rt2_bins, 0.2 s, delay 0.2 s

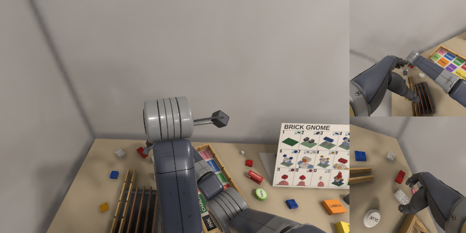R 648 5 80, 0 -1 -100, 86 51 0, 64, tips 15 7 125, 24 86 125, 6 86 126, -10 40 66, -22 39 59. L 433 -42 379, -1 0 -100, -100 0 1, 96, tips 15 12 123, 21 -106 124, 4 -106 125, -13 -107 122, -28 -104 102. Base. Camera 129 -6 759, 75 -12 -66, -15 -99 1

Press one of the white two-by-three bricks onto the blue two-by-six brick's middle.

0 125 125 130 129 127 128 84 128 128 128 128 128 128 128 128 128 128 128 128 128 128 128 125 124 129 129 127 128 0 128 128 128 128 128 128 128 128 128 128 128 128 128 128 128 144 135 136
